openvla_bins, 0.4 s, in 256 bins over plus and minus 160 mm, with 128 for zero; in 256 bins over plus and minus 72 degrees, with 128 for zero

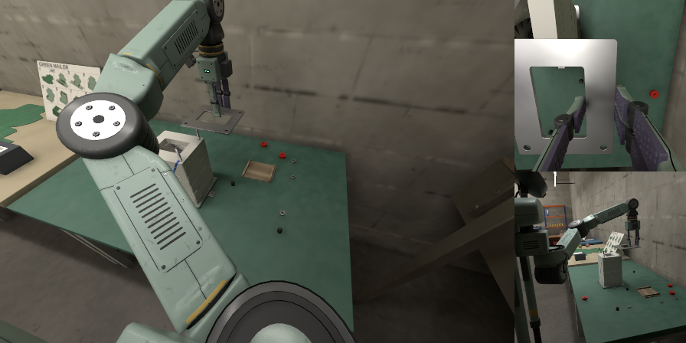R -117 -203 589, 0 68 73, 30 -70 65, 35. Base. Camera 571, 0 -70 -71

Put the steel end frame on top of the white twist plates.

49 149 110 128 128 128 0 128 128 128
